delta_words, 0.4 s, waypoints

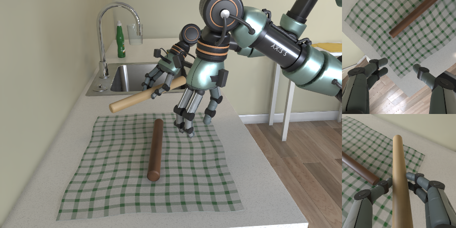R -74 353 966, -58 75 -33, -59 -10 80, 24, tips 0 -19 145, 12 22 146, -12 21 147. L 50 281 572, -15 99 8, 67 4 74, 54, tips 0 39 146, 12 -32 147, -12 -32 147. Base. Camera 453, -1 41 91, 100 2 0

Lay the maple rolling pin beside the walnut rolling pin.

R right 25 up 2 near 60 tipnear 2 ccw 18 tipright 2 close 15t500520492i500483494m500483494 L right 24 down 11 near 8 cw 18 tipleft 4 close 16t500487499i500507499m500507499 B500500500
